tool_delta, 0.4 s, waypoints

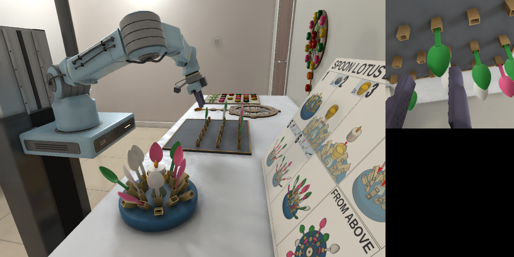R 34 193 870, 33 94 -7, 22 0 98, 40. Camera 315, -1 33 94, 100 4 0

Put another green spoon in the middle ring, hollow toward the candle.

R500505506500500500500
